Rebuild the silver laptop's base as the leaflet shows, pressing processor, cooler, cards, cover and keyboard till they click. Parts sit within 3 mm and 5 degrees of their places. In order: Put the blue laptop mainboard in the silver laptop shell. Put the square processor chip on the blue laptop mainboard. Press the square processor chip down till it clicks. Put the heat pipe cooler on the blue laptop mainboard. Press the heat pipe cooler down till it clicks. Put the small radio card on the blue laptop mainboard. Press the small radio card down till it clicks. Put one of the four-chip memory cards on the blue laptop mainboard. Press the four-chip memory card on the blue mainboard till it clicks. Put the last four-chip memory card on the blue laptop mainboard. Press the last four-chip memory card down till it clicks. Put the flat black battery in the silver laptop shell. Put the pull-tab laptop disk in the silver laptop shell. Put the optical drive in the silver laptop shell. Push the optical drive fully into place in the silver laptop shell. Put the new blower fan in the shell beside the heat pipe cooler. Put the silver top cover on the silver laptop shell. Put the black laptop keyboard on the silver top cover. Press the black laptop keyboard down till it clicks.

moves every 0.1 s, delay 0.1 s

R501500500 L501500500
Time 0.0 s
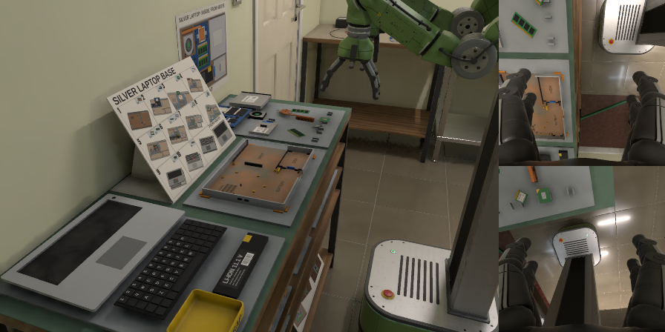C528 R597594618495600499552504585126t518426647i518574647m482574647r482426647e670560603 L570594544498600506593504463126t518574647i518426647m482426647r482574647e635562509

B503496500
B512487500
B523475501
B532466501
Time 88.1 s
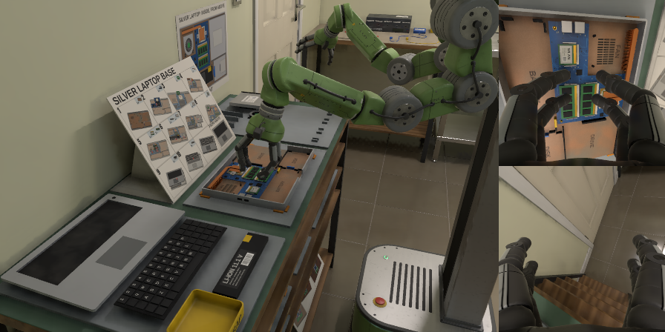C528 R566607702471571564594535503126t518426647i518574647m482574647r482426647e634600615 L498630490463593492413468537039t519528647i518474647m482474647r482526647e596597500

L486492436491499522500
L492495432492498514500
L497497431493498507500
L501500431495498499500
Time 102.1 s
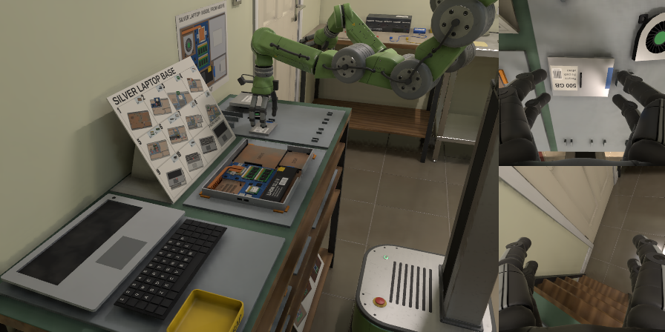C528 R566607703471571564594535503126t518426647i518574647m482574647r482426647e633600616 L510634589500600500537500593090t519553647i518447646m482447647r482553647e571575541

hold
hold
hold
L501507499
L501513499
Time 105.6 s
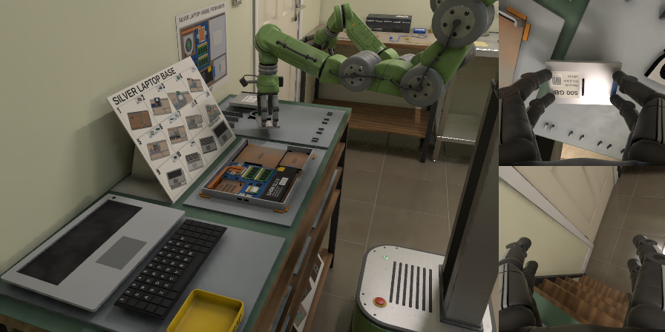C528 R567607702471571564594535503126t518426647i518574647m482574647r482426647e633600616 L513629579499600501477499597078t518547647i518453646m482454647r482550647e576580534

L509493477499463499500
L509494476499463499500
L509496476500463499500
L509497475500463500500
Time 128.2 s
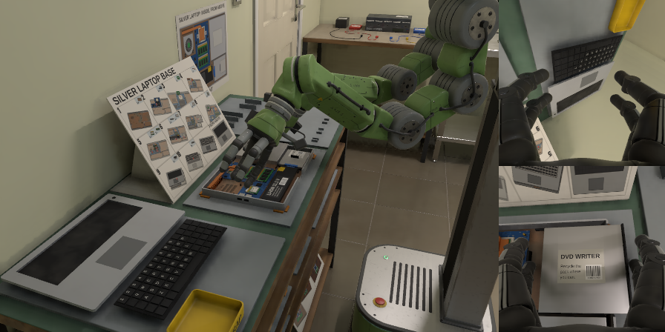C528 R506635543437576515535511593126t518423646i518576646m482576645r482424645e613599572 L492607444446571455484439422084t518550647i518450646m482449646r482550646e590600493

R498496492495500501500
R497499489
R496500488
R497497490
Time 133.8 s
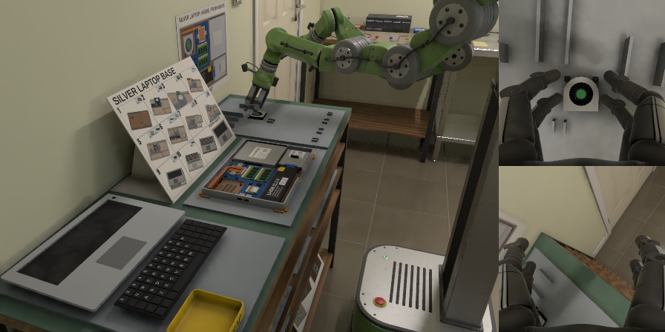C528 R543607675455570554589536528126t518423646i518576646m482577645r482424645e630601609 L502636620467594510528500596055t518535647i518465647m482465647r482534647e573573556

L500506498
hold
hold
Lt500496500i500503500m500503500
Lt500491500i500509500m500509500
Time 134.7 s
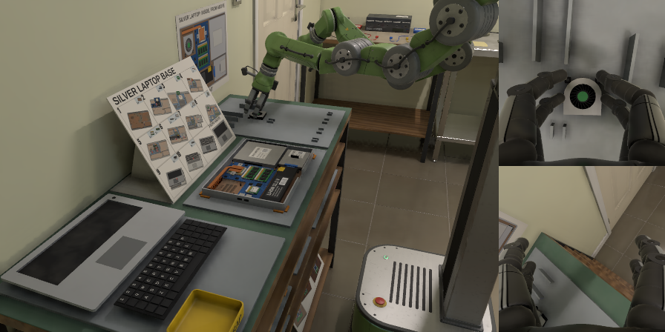C528 R543607675455570555589536528126t518423646i518576646m482577645r482424645e630601609 L501638620467594510528500596037t518526647i518473647m482468647r482535647e573574556

Lt500494499i500507498m500512498r500486498
Li500506499
Lr500490499
Lt500497499i500504499m500511498r500488498
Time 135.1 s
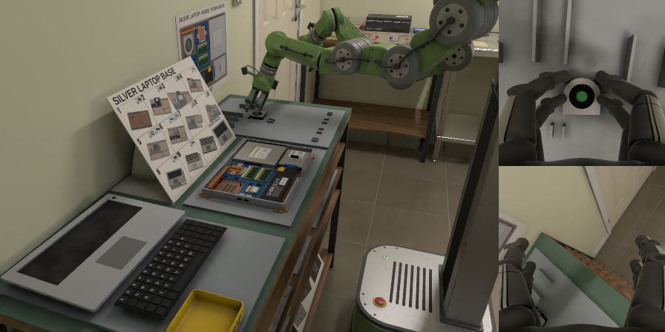C528 R543607675455570555589536528126t518423646i518576646m482577645r482424645e630601609 L501637620467594510528500596027t518522645i518479645m482471646r482530646e573574556

Li500504499m500512497r500487497
Lt500497499i500505499m500514497r500486497
Lt500497499i500505499m500515496r500484496
Lt500497499i500505499m500516496r500483496
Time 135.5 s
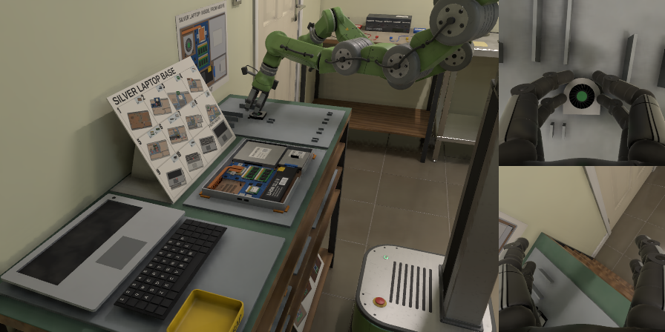C528 R543607675455570555589536528126t518423646i518576646m482577645r482424645e630601609 L501637620467594510528500596020t518519644i518483644m482471646r482530646e573574556

Lt500497499i500504499m500517496r500482496
hold
hold
Lr500482495
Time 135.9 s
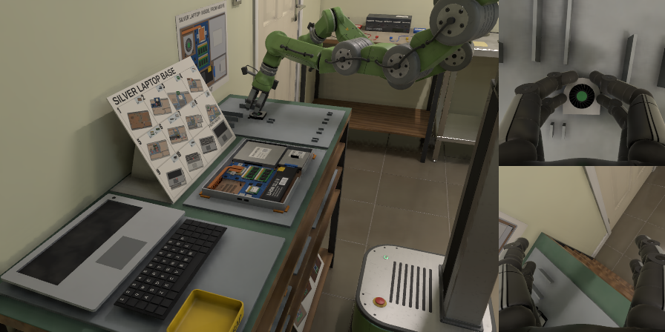C528 R543607675455570555589536528126t518423646i518576646m482577645r482424645e630601609 L501637620467594510528500596013t518516643i518488643m482471646r482529646e573574556

hold
hold
hold
hold
L501502498
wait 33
L501501498
L501498498
L501494498m500518495
L501488498
L501484499
L501488499
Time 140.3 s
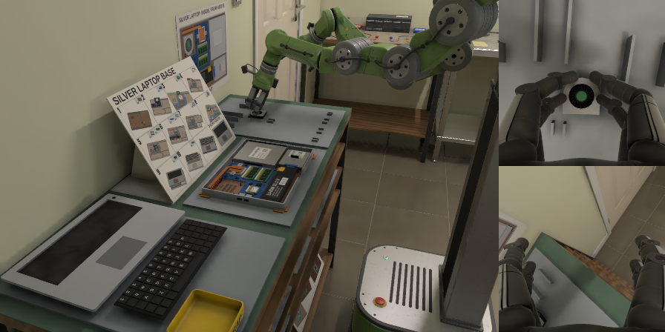C528 R543607675455570554589536528126t518423646i518576646m482577645r482424645e630601609 L501634620467594510528500596012t518516643i518488643m482471647r482529646e574573556

hold
hold
hold
L499496489500492500500
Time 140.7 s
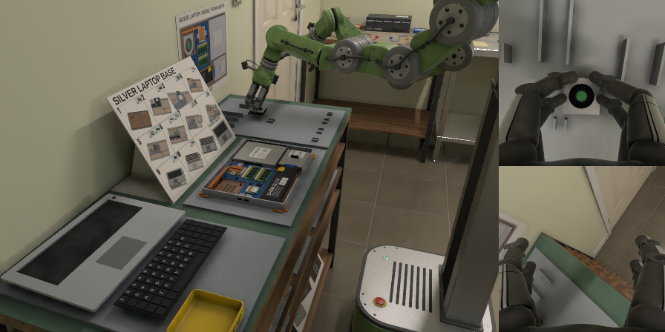C528 R543607675455570554589536528126t518423646i518576646m482577645r482424645e630601609 L502632620467594510528500596012t518516643i518488643m482471647r482529646e573572556

L498492478500484500500
L498491467500475500500
L496490459500469500500
L495491454500465500500
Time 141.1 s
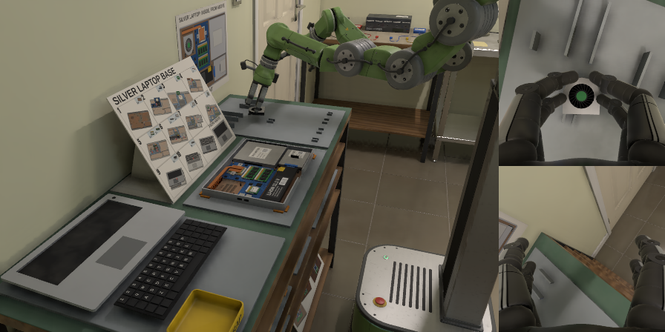C528 R543607675455570554589536528126t518423646i518576646m482577645r482424645e630601609 L500629608466594499496499600012t518516643i518488643m482471647r482529646e575575552

L495491452500464500500
L495493450499464499500
L494494450499464499500
L494495449499463499500
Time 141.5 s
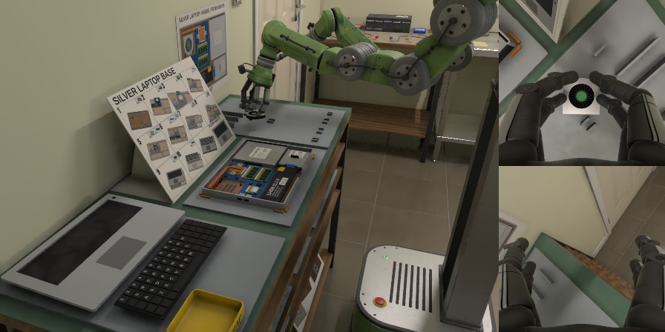C528 R543607675455570554589536528126t518423646i518576646m482577645r482424645e630601609 L498626588471594483447499585012t518516643i518488643m482471647r482529646e573575546

L494496448499463500500
L494496448499463500500
L494497447499464499500
L494498447499464499500
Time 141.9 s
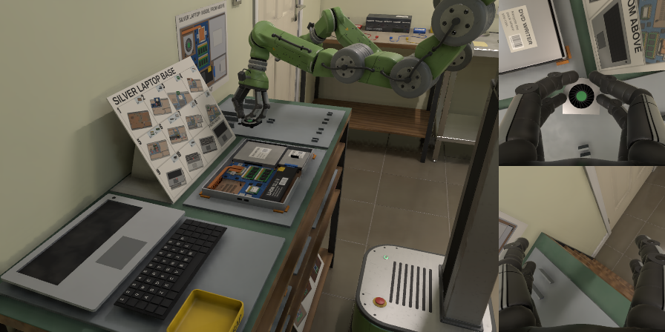C528 R543607675455570554589536528126t518423646i518576646m482577645r482424645e630601609 L496625566484594471412499547012t518516643i518488643m482471647r482529646e568574540

L493498446499464500500
L493499445499464500500
L494499445500464500500
Re499501501 L494500445500464499500e481489476
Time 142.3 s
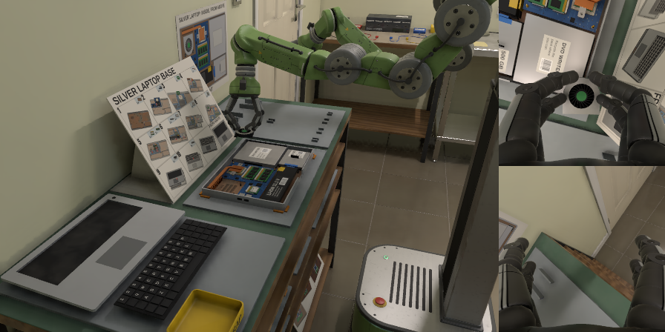C528 R543607675455570554589536528126t518423646i518576646m482577645r482424645e630601609 L493625544500594466400499497012t518516643i518488643m482471647r482529646e562573531

L494501444500464499500e479489475
L494502444499464500500e479493473
L494503443499465500500e480496471
Re498498500 L493503442500465500500
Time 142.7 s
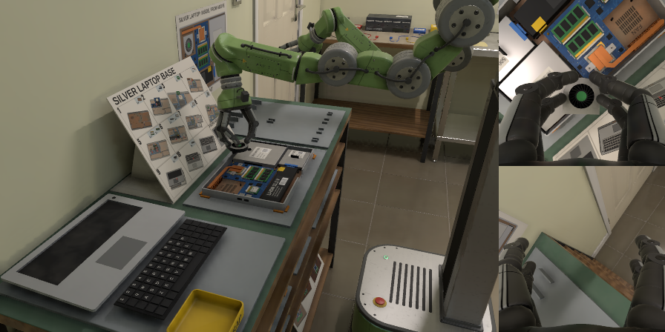C528 R543607675454570555589536528126t518423646i518576646m482577645r482424645e630602609 L490626520518594471415500447012t518516643i518488643m482471647r482529646e554570519

L493505441500465500500
L494507442500466500500
L495508445500469500500
L497507456500476501500
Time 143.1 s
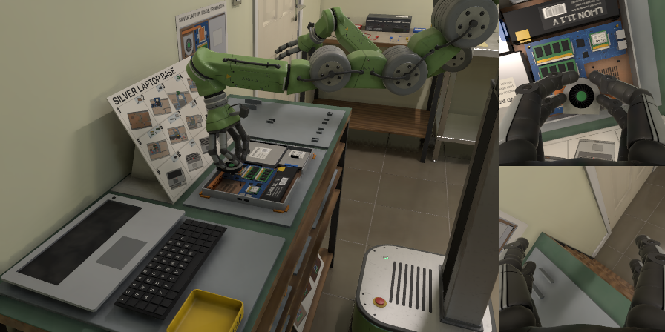C528 R543607674455570555589536528126t518423646i518576646m482577645r482424645e630602609 L488629496531594484451501413012t518516643i518488643m482471647r482529646e546569505

L498506468499483501500
L500503484499491501500
L501499496
hold
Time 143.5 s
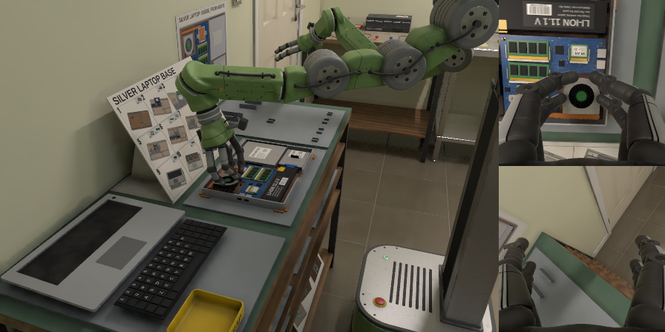C528 R543607674455570555589536528126t518423646i518576646m482577645r482424645e630602609 L487631488532594488466500406012t518516643i518488643m482471647r482529646e544569499

hold
hold
hold
hold
L503499501
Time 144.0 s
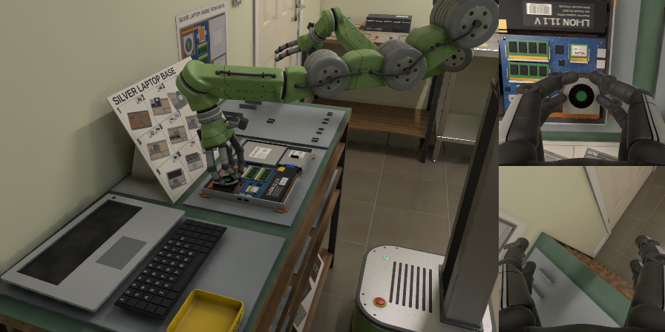C528 R543607674455570555589535528126t518423646i518576646m482577645r482424645e630602609 L487631488532594488466500406012t518516643i518488643m482471647r482529646e544569499

hold
hold
hold
L502503501
L502507501
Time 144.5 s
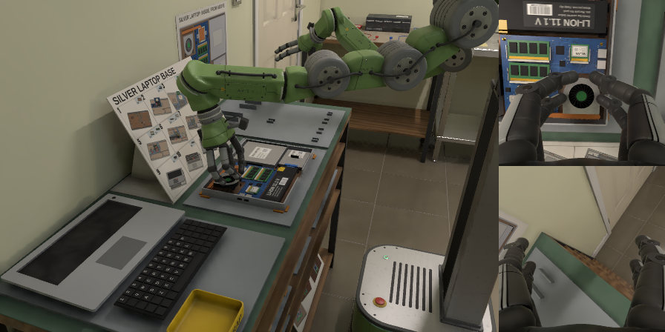C528 R543607674455570555589536528126t518423646i518576646m482577645r482424645e630602609 L487631488532594488466500406012t518516643i518488643m482471647r482529646e544570499

L503508501
L502506501
L502506501
L502505500
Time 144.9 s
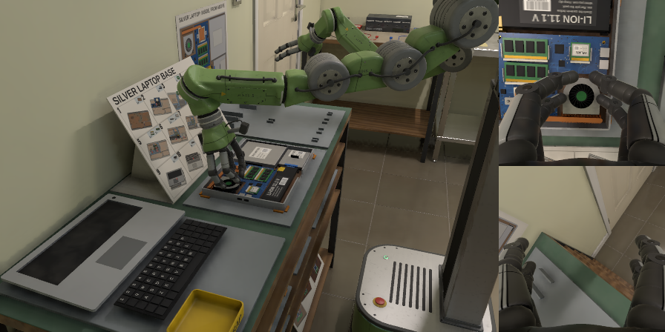C528 R543607674455570555589536528126t518423646i518576646m482577645r482424645e630602609 L487635489532594488466500406012t518516643i518488643m482471647r482529646e544572499

L502503500
hold
hold
hold
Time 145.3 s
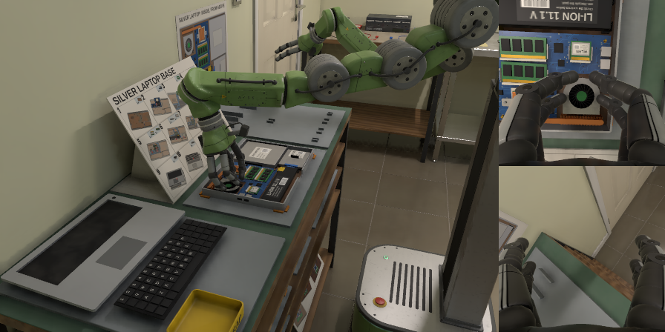C528 R543607674455570555589536528126t518423646i518576646m482577645r482424645e630602609 L487636489532594488466500406012t518516643i518488643m482471646r482529646e544572499

L502499500
hold
R501499500 L502498500t500505501i500494501m500512497r500488497
Lt500513502i500484503m500501499r500498499
Lt500519503i500478504m500494500r500506500
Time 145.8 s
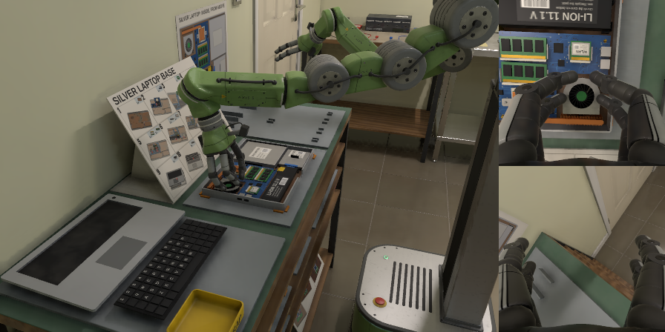C528 R543607674455570555589535528126t518423646i518576646m482577645r482424645e630602609 L487636489532594488466500406022t518521644i518483644m482471646r482529646e545572499

Li500481503m500493500r500507500
Lm500493500r500508500
Lr500504500
Lt500501500m500499500r500501500
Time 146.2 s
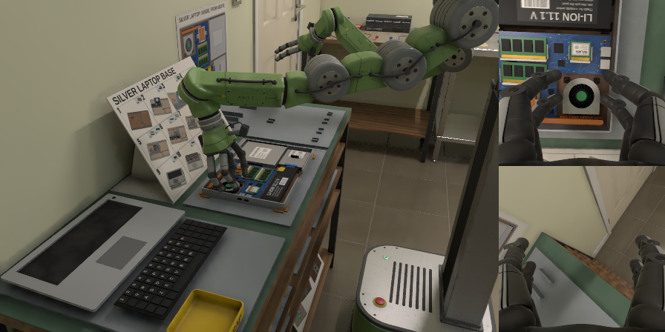C528 R543607674455570555589536528126t518423646i518576646m482577645r482424645e630602609 L487636489532594488466500406055t518535646i518465647m482464646r482536646e545572499

hold
hold
L502492500
L502485500
L502483500
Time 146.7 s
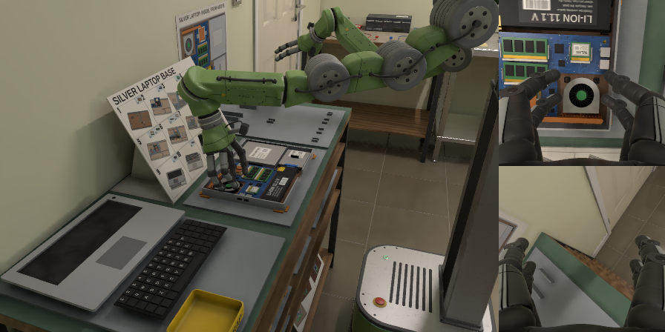C528 R543607674455570555589535528126t518423646i518576646m482577645r482424645e630602609 L487633488532594488466500406056t518536646i518464647m482464646r482536646e545571499

L502486500
hold
hold
hold
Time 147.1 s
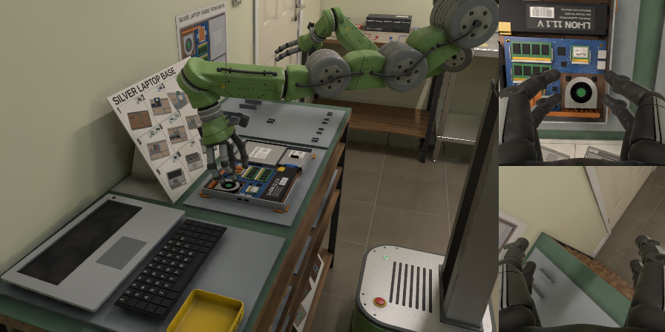C528 R543607674455570555589536528126t518423646i518576646m482577645r482424645e630602609 L487630488532594488466500406056t518536646i518464647m482464646r482536646e545569499

L501498501
hold
L502498500
hold
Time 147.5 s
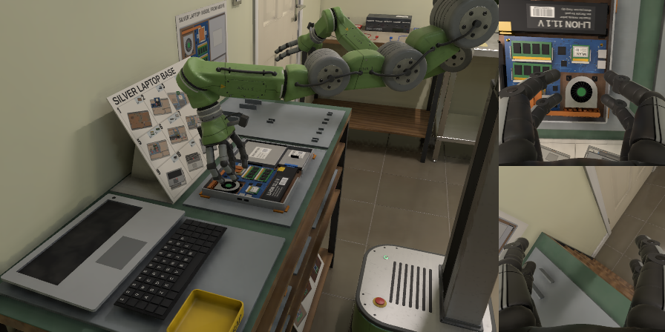C528 R543607674455570555589536528126t518423646i518576646m482577645r482424645e630602609 L487630489532594488466500406056t518536646i518464647m482464646r482536646e545569499

hold
L506490499
L510482498
L509485498
hold
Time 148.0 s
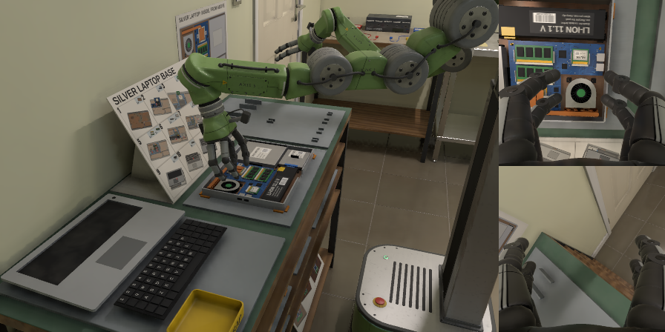C528 R543607674455570555589535528126t518423646i518576646m482577645r482424645e630602609 L489625488531594488466499406056t518536646i518464647m482464646r482536646e547567499

hold
hold
hold
B500503500
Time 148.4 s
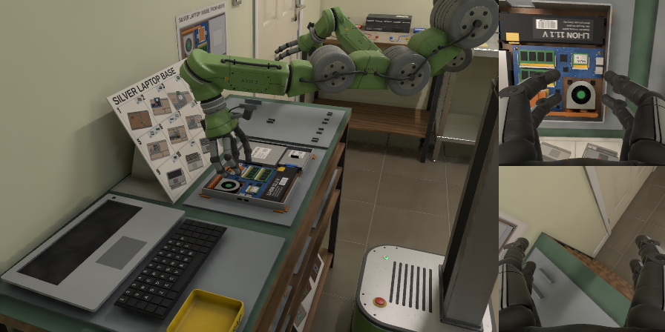C528 R543607674455570555589535528126t518423646i518576646m482577645r482424645e630602609 L489625488532594488466500406056t518536646i518464647m482464646r482536646e547567499

B501509500
B502516500
B502523500
B503529500
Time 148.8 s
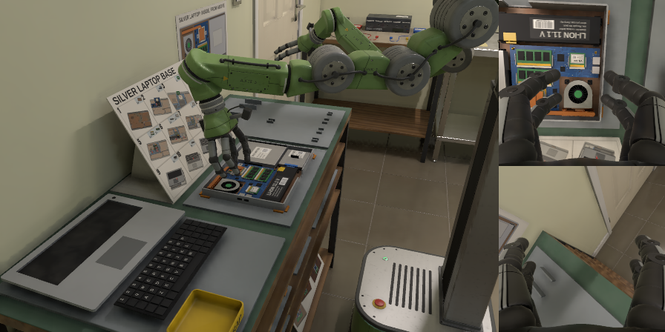C528 R541607671454570554589536528126t518423646i518576646m482577645r482424645e627602603 L488624484532594488466499406056t518536646i518464647m482464646r482536646e544567494

B503535500
B504541500
B504546500
B505551500
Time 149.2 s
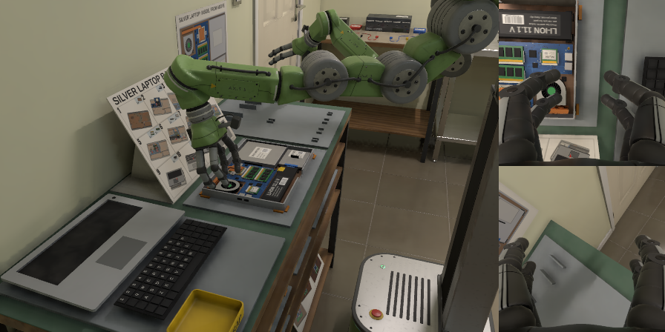C528 R534607657455570554589536528126t518423646i518576646m482577645r482424645e620602588 L481625470532594488466499406056t518536646i518464647m482464646r482536646e537567479

B506555500
B506559500
B506562500
B506565500
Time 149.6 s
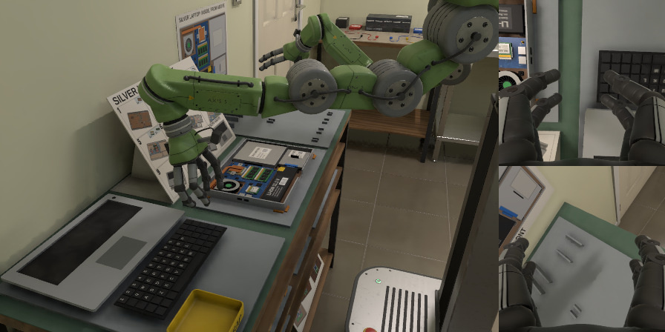C528 R523607635455570555589536528126t518423646i518576646m482577645r482424645e609602566 L470625449532594488466499406056t518536646i518464647m482464646r482536646e526567457

B507567500
B507569500
B507569500
B507569500
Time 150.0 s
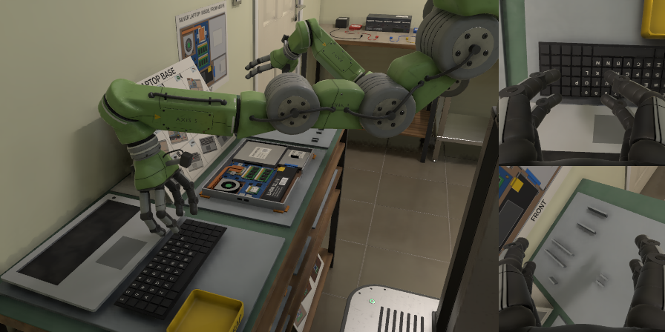C528 R511607609455570555589536528126t518423646i518576646m482577645r482424645e596602540 L457625423532594488466500406056t518536646i518464647m482464646r482536646e513567431

B507568500
B507568500
B506566500
B506563500
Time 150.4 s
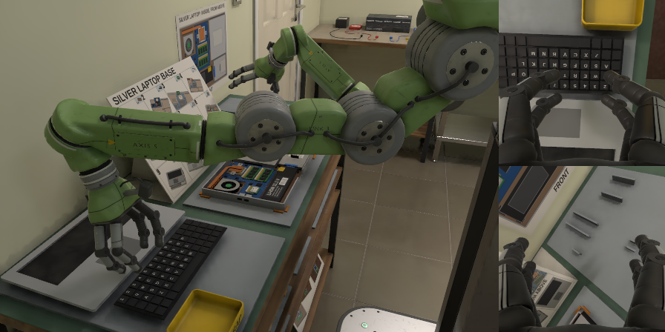C528 R498607583455570555589535528126t518423646i518576646m482577645r482424645e584602514 L444625397532594488466500406056t518536646i518464647m482464646r482536646e500567405

B506560499
B506556499
B505552500
B505547500
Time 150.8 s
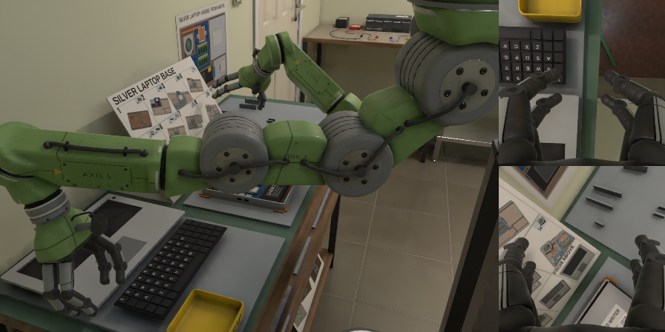C528 R487607561455570555589535528126t518423646i518576646m482577645r482424645e573602493 L433625374532594488465500406056t518536646i518464647m482464646r482536646e490567383

B504542500
B504537500
B503531500
B502524500
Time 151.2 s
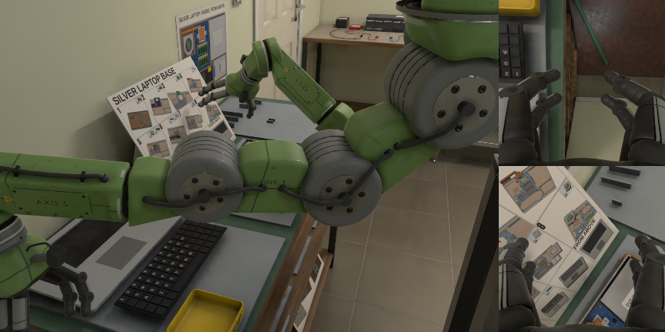C528 R479607545455570555589535528126t518423646i518576646m482577645r482424645e566602479 L425625359532594488465500406056t518536646i518464647m482464646r482536646e482567369

B501517500
B501513500
hold
hold
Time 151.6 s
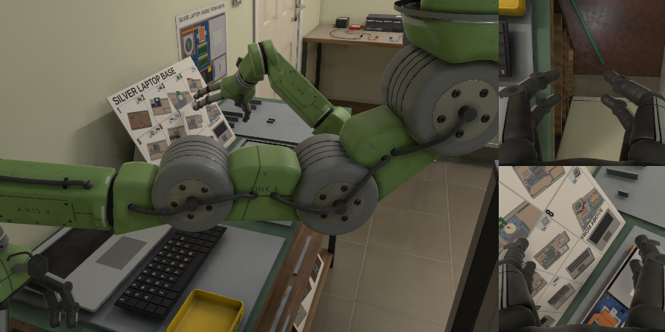C528 R477607542455571554589536528126t518423646i518576646m482577645r482424645e563602474 L424624355532594487465499406056t518536646i518464647m482464646r482536646e480567364

hold
hold
hold
hold
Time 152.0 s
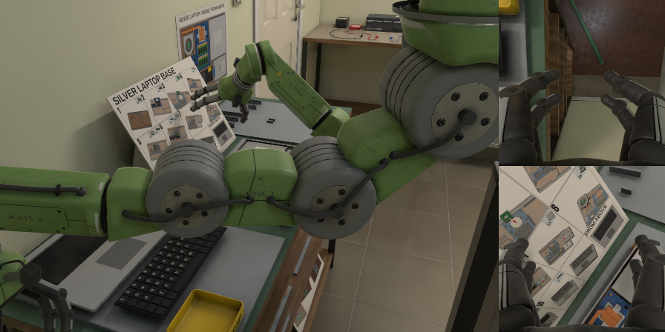C528 R477607540455570555589536528126t518423646i518576646m482577645r482424645e563602473 L423624353532594488465499406056t518536646i518464647m482464646r482536646e480567364

hold
hold
hold
hold
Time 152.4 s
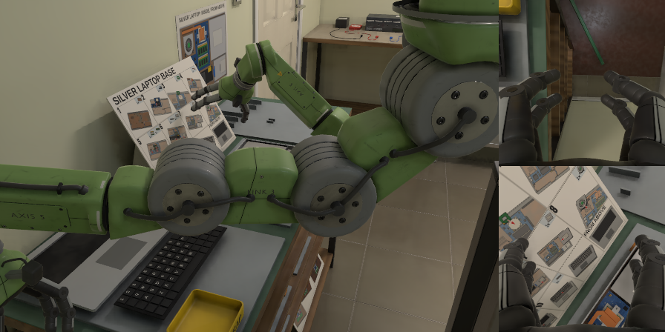C528 R477607540455570555589536528126t518423646i518576646m482577645r482424645e563602473 L423624353532594488465500406056t518536646i518464647m482464646r482536646e480567364

hold
R496501492495503507500t500507501i500494501m500496502r500505501 L500499502501500507500t500506500i500494500m500494500r500506500
R491502483489507514500 L499497506502501515500t500511500i500488500m500489500r500511500e528522505
R488502471483510520500t500505501m500496501r500504501 L500495512503501524500t500516500i500484500m500484500r500516500e543531507
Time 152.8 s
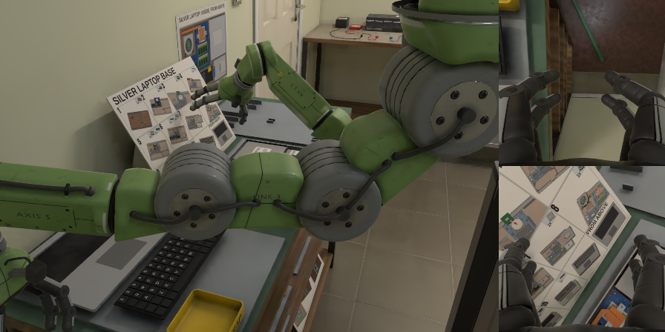C528 R474607537451570552586546521126t518429647i518572646m482574646r482428646e564603473 L423624355522597489465497406065t518541647i518460647m482460646r482540646e485572364

R485501461477513523500 L499493519505502529500t500518500i500482500m500482500r500518500
R483501450472515523500t500503501i500494502m500493502r500507502 L498494530506502532500t500518500i500481500m500481500r500519500
R482499444469516521500t500501500i500499500m500498500r500501500 L494495539507502532500t500516500i500481500m500481500r500519500
R482499440467517517500t500502501i500494502m500494502r500506502 L491499551508502526500t500511501
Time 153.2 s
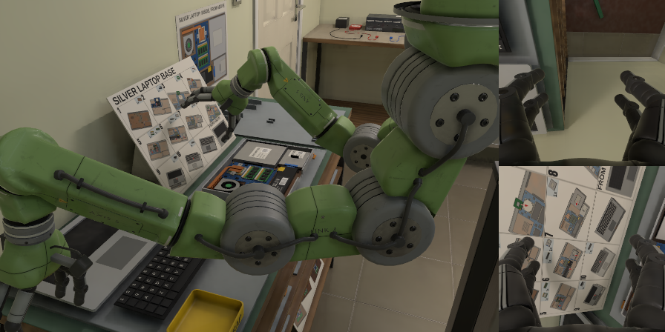C528 R467607517438569537567572480120t518432647i518568648m482569648r482432648e566607469 L420621367477597496466488407110t519563647i518437647m482437647r482563647e504591368

R482499438466517514500t500498499i500502499m500501499r500498499 L488502558509502517500t500509500
R481499435466517511500 L486508562508502502500
R481500435465518508500 L485513561507502489500t500502499
R481502435465519504500 L485515552505503480500t500499500
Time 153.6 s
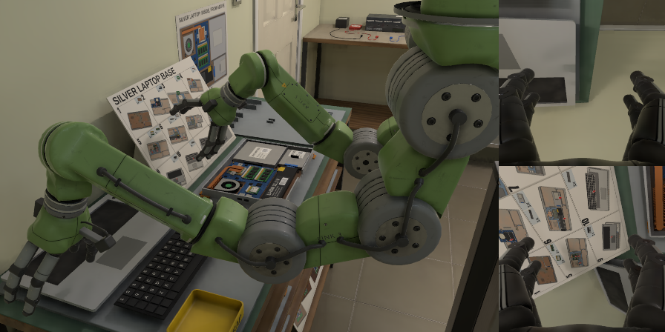C528 R460607491433572520543559432123t518430646i518569647m482569647r482431647e562607465 L414623393471595507464496407125t519571647i518430647m482430647r482570647e502593376

R480503436466520500500i500501500 L487516539503502475500
R480505438467520496500 L492511524502502477500
R479507441468521493500 L496507513502501484500
R478510447470522488500 L500503505501500492500
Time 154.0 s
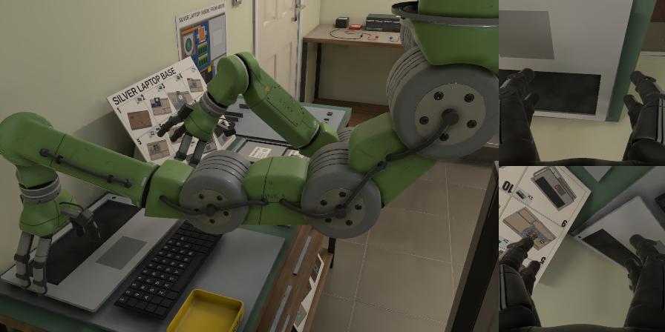C528 R451610465440580503519517403125t518430646i518570647m482570647r482430647e552603460 L411628405502599510463510408124t519570647i518430647m482430647r482570647e485577382

R477513454473522484500 L501501501500500497500
R476519463478522479500
R475524473483521476500
R475527486489518474500
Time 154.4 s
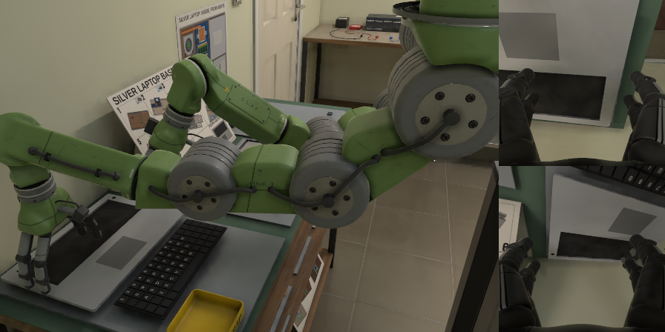C528 R442618448464593491486485402124t518430646i518570647m482570647r482430647e533593457 L411629406504599510463511408124t519570647i518430647m482430647r482570647e483575383

R477527497494515474500
R482523504498511478500
R488517506500507484500
R494509505500503492500
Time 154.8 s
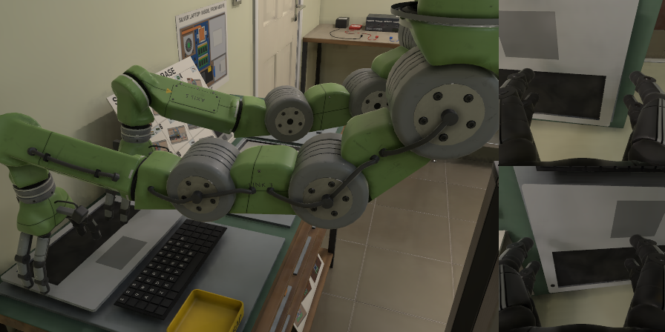C528 R434628448494599490464488407124t518430646i518570647m482570647r482430647e515574457 L411629406504599510463511408124t519570647i518430647m482430647r482570647e483575383

R498502503500501498500
hold
hold
hold
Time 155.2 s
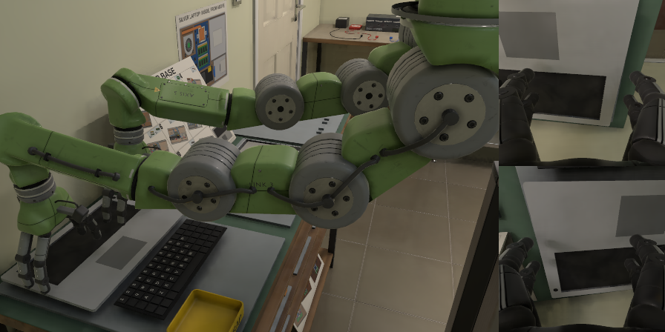C528 R434628449496599490463489408124t518430646i518570647m482570647r482430647e513572457 L411629406504599510463511408124t519570647i518430647m482430647r482570647e483575382

R500501499
L500501498
R501502498 L500501498
L500501498
hold
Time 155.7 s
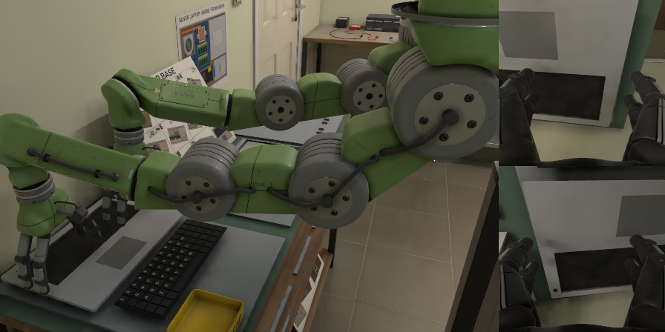C528 R434629449496599490463489408124t518430646i518570647m482570647r482430647e513573457 L411629406504599510463511408124t519570647i518430647m482430647r482570647e483575382

R500500499
hold
R501502500 L501502498
R503509504 L502510498501500500500
R504515507 L503516497
